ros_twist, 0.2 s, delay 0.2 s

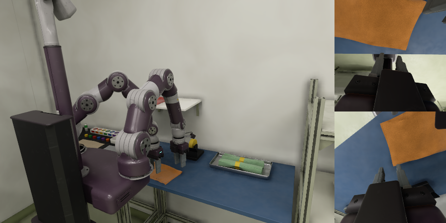R 419 -182 895, 1 0 -100, 31 95 1, 35. L 310 -93 895, 0 0 -100, -17 -98 0, 36. Base. Camera -502 -695 1480, 82 51 -27, 51 -86 -6

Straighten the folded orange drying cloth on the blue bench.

right_twist: {linear: {x: 0.005, y: 0.008, z: -0.008}, angular: {x: 0.00, y: 0.00, z: 0.00}}
right_gripper: {position: 0.035}
left_twist: {linear: {x: 0.005, y: -0.020, z: -0.007}, angular: {x: 0.00, y: 0.00, z: 0.00}}
left_gripper: {position: 0.036}
cmd_vel: {linear: {x: 0.000, y: 0.000}, angular: {z: 0.00}}
